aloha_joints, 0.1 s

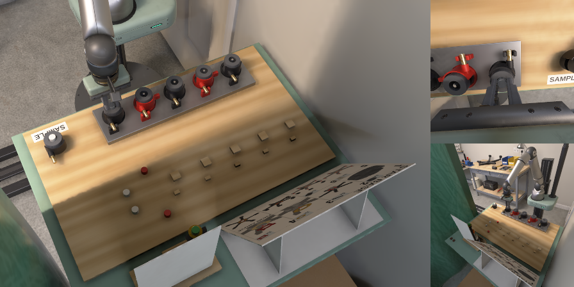R joints 32 18 12 115 -5 48 -17, 451 -168 883, 0 0 -100, 0 -100 0, 17. Torso joints 423. Camera 1214 -358 1988, -41 30 -86, 49 87 7
[0.567, 0.322, 0.211, 1.999, -0.092, 0.830, -0.302, 0.15, 0.423]

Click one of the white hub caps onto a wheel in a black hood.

[0.565, 0.323, 0.211, 1.996, -0.093, 0.832, -0.301, 0.30, 0.423]
